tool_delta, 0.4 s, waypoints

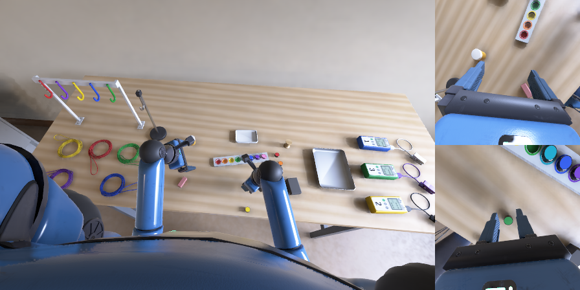R 131 774 275, -16 97 16, 71 0 70, 38. L -120 682 360, 33 86 39, 31 29 -91, 94. Camera 803, 0 85 52, 100 0 0

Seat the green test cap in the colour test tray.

R498499507500500500462 L500500500
